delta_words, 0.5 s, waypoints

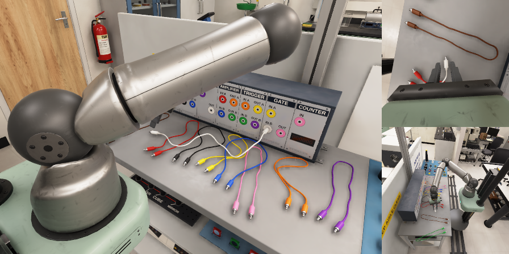R -127 430 722, -36 93 11, 30 0 95, 24. Base. Camera 1306, 0 53 85, 100 -1 0

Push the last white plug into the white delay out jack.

R down 37 away 1 tipnear 1 cw 1 tipright 4 close 5 B500500500
